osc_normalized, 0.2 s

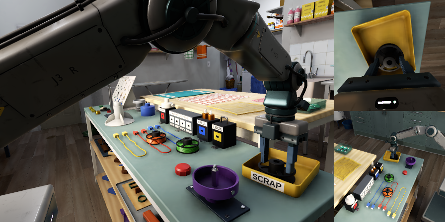R 719 39 43, 0 0 -100, 13 -99 0, 58. Base. Camera 291 -290 300, 35 91 -21, 93 -37 -6

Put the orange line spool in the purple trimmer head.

[0.000, 0.000, 0.128, 0.000, 0.000, 0.000, -0.05, 0.000, 0.000, 0.000]
